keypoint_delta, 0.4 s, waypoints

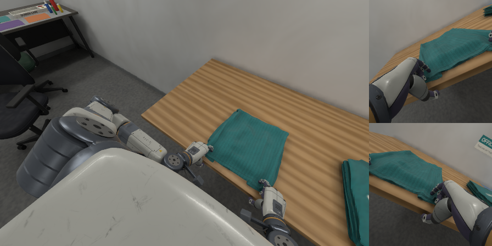R 284 605 103, -1 91 40, 58 -32 75, 41, tips 15 9 125, 15 87 125, 7 43 74, -10 40 66, -21 39 60. L 101 606 243, 40 91 10, -58 34 -74, 38, tips 15 -11 124, 15 -86 125, 6 -43 74, -10 -40 66, -21 -39 59. Base. Head 39 54. Camera 610, 0 81 58, 100 0 0

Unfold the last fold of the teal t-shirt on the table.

R490503488516495520504495504t500505500i500493500m500501500r500500500l500501500 L491503488517493522501496501t500490500i500513499m500500501r500500500l499500500 B500500500
